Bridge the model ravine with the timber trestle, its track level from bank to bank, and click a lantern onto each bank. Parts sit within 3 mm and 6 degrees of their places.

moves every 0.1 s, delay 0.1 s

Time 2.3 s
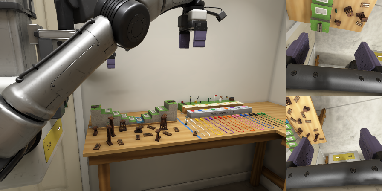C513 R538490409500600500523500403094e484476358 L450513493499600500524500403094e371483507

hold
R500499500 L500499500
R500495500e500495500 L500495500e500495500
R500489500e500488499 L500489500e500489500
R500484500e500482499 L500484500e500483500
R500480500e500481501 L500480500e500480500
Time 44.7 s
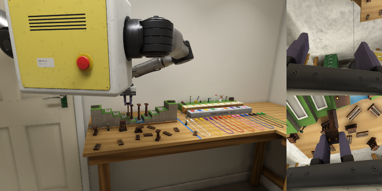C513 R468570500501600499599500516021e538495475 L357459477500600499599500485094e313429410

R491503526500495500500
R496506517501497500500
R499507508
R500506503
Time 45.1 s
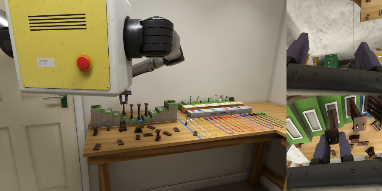C513 R464572509501600499597499523021e533497476 L357459477500600499599500485094e313429410

hold
R500501500
hold
hold
R500502499
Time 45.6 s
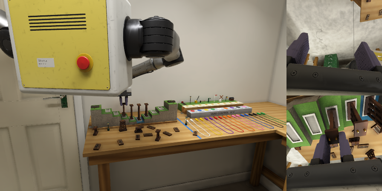C513 R464573509501600499597499523021e533497476 L357459477500600499599500485094e313429410

R500504499
R500505500
R500505500
R500506500
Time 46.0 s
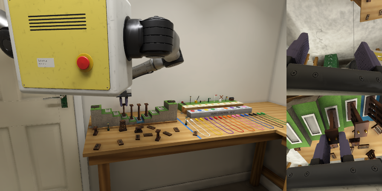C513 R464574509501600499597499523021e532498476 L357459477500600499599500485094e313429410

R500505500
R500503500
hold
hold
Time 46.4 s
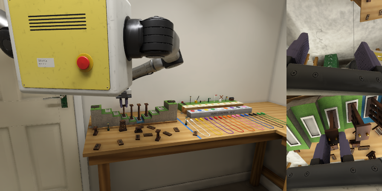C513 R464576509501600499597499523021e532499476 L357459477500600500599500485094e313429410

R500501500500500500510
R500501500499500500509
hold
hold
hold
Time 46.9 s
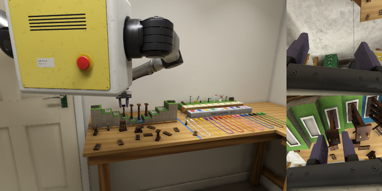C513 R464576509501600498597500523030e532499476 L357459477500600499599500485094e313429410

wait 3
R500491500
R500484499
R501486492501499500500
R500494482500497500513
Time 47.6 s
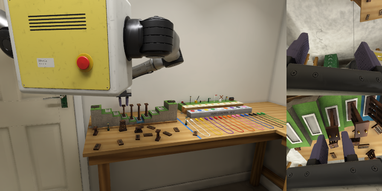C513 R464572509501600499597499523030e534496476 L357459478500600500599500485094e313429410

R500503467500493500500
R501509457501490501500
R501516457500489501500
R501519466500491500500
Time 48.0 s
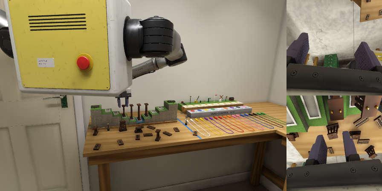C513 R465574494500600500594500534043e538498474 L357459477500600499599500485094e313429410

R499518481500495500500
R500516492
R500511499
R500507500
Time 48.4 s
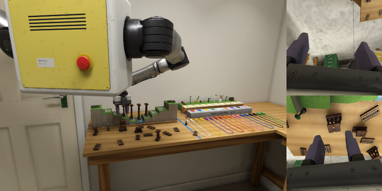C513 R465580487500600500592500540043e538501474 L357459477500600499599500485094e313429410

hold
R500501500
hold
hold
R500506501e497500501
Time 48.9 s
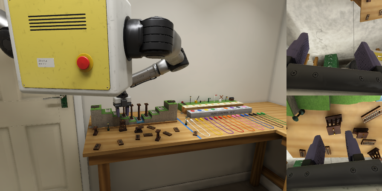C513 R465582487500600500592500539043e538502473 L357459477500600499599500485094e313429410

R500513501
R499518500
R500520500
R500517500
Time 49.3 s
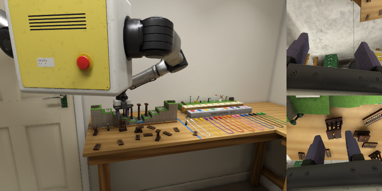C513 R465588487500600500592500539043e536506473 L357459477500600499599500485094e313429410

R500511500
R500505500
R500502500
hold
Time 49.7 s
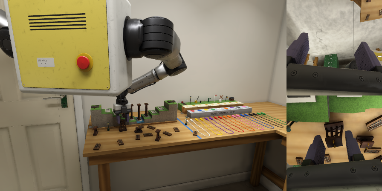C513 R465592487500600500592500539043e536508473 L357459477500600499599500485094e313429410

R500500500500500500460
R500500500500500500460
R500500500500500500460
hold
R500499500500500500461
